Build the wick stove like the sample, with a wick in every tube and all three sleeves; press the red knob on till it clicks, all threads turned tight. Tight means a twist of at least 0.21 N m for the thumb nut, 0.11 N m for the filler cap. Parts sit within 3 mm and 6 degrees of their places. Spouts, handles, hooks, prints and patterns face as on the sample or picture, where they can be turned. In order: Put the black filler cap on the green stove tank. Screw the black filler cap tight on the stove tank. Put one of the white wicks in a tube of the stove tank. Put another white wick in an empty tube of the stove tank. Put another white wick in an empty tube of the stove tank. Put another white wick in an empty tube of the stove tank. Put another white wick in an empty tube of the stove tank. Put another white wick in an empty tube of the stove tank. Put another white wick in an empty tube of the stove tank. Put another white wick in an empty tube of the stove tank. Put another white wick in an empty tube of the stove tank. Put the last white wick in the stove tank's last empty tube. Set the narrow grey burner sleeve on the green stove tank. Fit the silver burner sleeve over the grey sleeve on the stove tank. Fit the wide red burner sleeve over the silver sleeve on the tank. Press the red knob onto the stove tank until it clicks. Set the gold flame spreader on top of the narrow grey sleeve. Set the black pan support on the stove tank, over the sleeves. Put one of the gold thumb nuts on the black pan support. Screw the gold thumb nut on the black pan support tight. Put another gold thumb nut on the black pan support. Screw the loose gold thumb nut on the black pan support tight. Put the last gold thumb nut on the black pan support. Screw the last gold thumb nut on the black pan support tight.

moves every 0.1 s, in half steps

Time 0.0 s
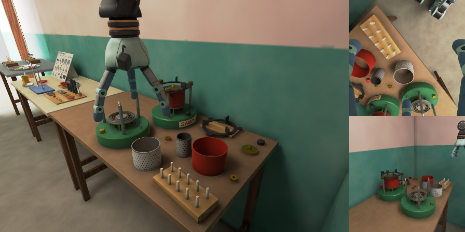C526 R477541353500600500406500535142t500418647i571541647m429541647e428457285

hold
B503500495
B510502481
B519503463
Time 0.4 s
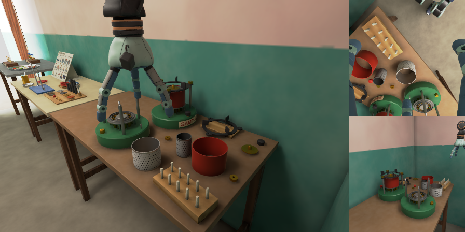C526 R480541353500600501408500539142t500418647i571541647m429541647e428457286

B527503447
B532504439
B533504437
B530503443
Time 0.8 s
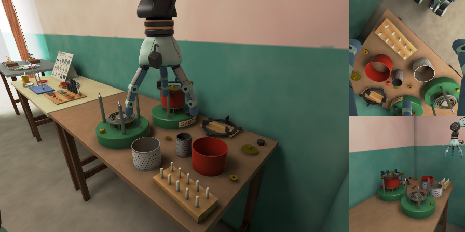C526 R496542357500600500416500555142t500418647i571541647m429541647e432457299

B524503455
B515502471
B505501488
hold
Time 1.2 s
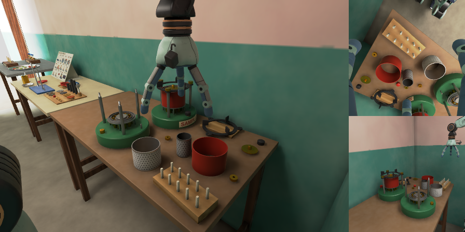C526 R503542358500600500421500561142t500418647i571541647m429541647e436457306

B500500500
B502500497
B503500494
B504500493
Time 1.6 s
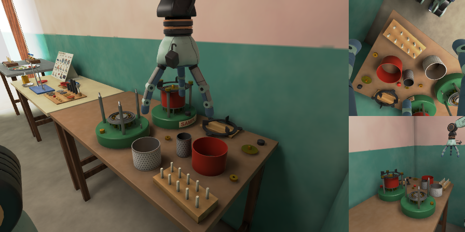C526 R504542357500600500421500561142t500418647i571541647m429541647e436457306

B504501491
B505501490
B506501489
B507501488
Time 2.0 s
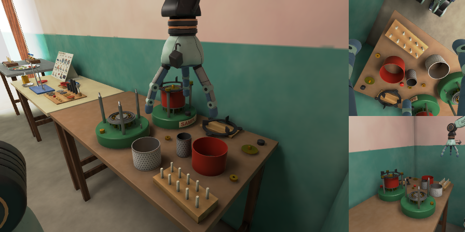C526 R506541357500600500423500563142t500418647i571541647m429541647e437457308

B507501487
B507501486
B508501485
B508501484
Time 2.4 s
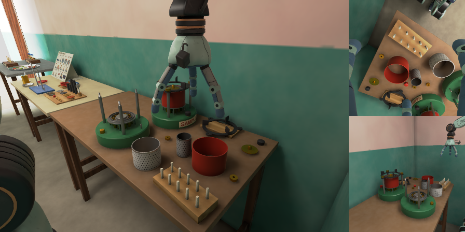C526 R510541356500600500426500567142t500418647i571541647m429541647e439457310

B508502484
B509502483
B509501482
B509501482
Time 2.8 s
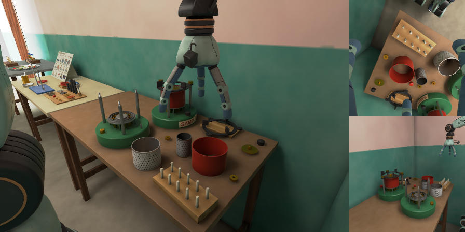C526 R515541356500600500430500571142t500418647i571541647m429541647e441457313

B509501482
B509502482
B509502483
B509501483
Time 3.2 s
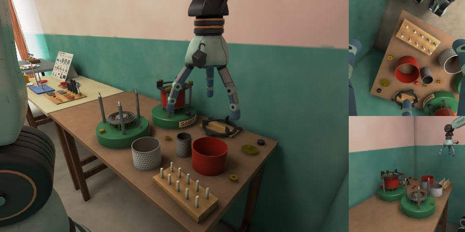C526 R519541355500600500433500575142t500418647i571541647m429541647e444457317

B509501483
B508501484
B508501485
B508501485
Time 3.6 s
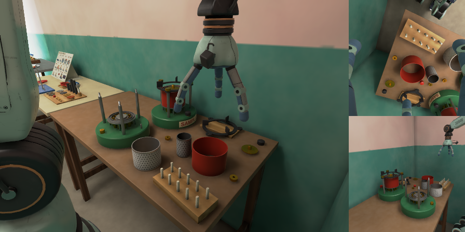C526 R524541354500600500437500578142t500418647i571541647m429541647e446457319

B507502486
B506501487
B506501489
B506501490
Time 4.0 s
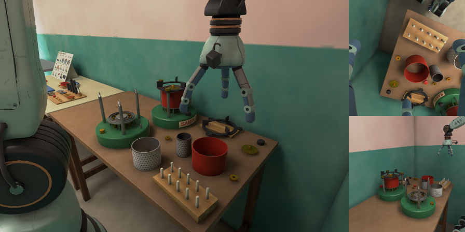C526 R527541353500600500440500580142t500418647i571541647m429541647e448457322

B505501491
B504501492
B503500494
B502500495
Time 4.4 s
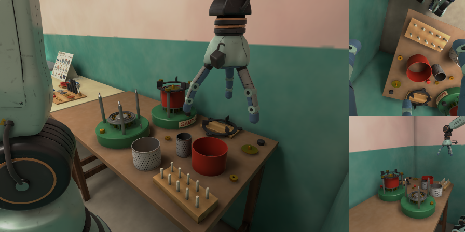C526 R529541353500600500442500581142t500418647i571541647m429541647e450457323

B501500497
B501500498
hold
hold
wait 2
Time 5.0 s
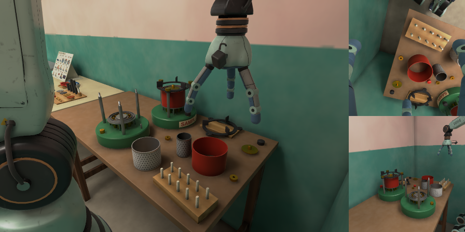C526 R529541352500600500442500582142t500418647i571541647m429541647e450457323

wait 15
B500501501
B499506502
B498512505
B498519508
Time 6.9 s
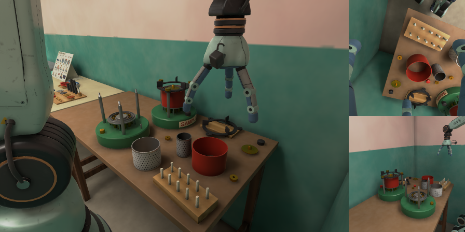C526 R528542354500600500442500581142t500418647i571541647m429541647e448457325

B497525510
B496529512
B495532513
B495534515
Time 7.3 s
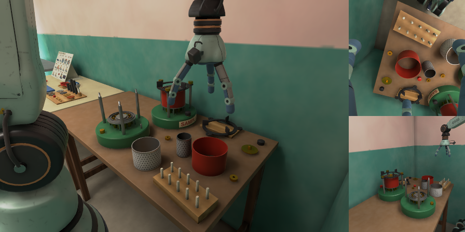C526 R518541366500600500439500579142t500418647i571541647m429541647e440457334

B495535515
B496534515
B496532514
B496530512
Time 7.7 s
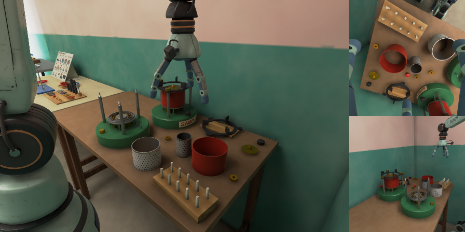C526 R505541380500600500435500576142t500418647i571541647m429541647e429457344

B496526510
B497521509
B498515507
B499508504
